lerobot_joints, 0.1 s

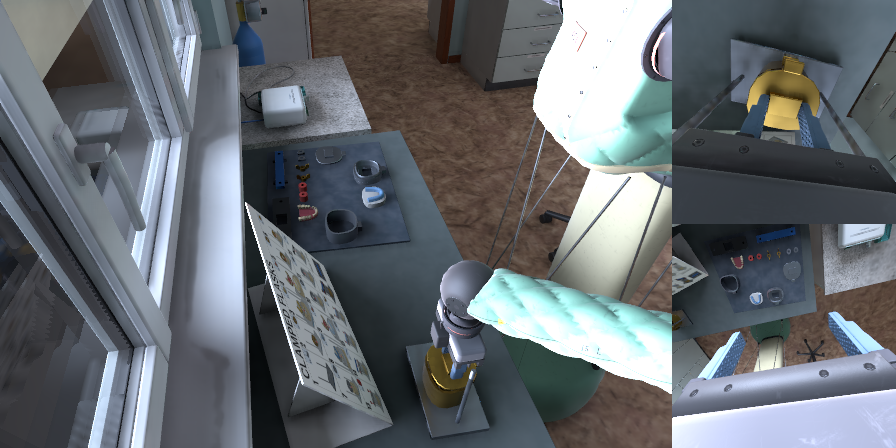R joints 100 60 -68 114 108 -115 59, 633 -332 610, 0 0 -100, 0 -100 0, 110. L joints 64 79 -89 125 71 -73 48, 543 428 107, 0 0 -100, 3 100 0, 40. Torso joints 764. Camera 792 830 882, -9 -72 -69, -99 17 -4
{"right_j1.pos": 99.6, "right_j2.pos": 60.5, "right_j3.pos": -67.7, "right_j4.pos": 114.1, "right_j5.pos": 107.9, "right_j6.pos": -115.3, "right_j7.pos": 58.6, "right_grip.pos": 100, "left_j1.pos": 64.1, "left_j2.pos": 78.6, "left_j3.pos": -88.7, "left_j4.pos": 125.3, "left_j5.pos": 71.2, "left_j6.pos": -73.4, "left_j7.pos": 47.8, "left_grip.pos": 36, "t1.pos": 764.2}

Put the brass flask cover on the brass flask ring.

{"right_j1.pos": 99.6, "right_j2.pos": 60.5, "right_j3.pos": -67.8, "right_j4.pos": 114.1, "right_j5.pos": 107.9, "right_j6.pos": -115.2, "right_j7.pos": 58.6, "right_grip.pos": 100, "left_j1.pos": 64.2, "left_j2.pos": 78.4, "left_j3.pos": -88.6, "left_j4.pos": 125.4, "left_j5.pos": 71.3, "left_j6.pos": -73.7, "left_j7.pos": 48.0, "left_grip.pos": 27, "t1.pos": 764.4}
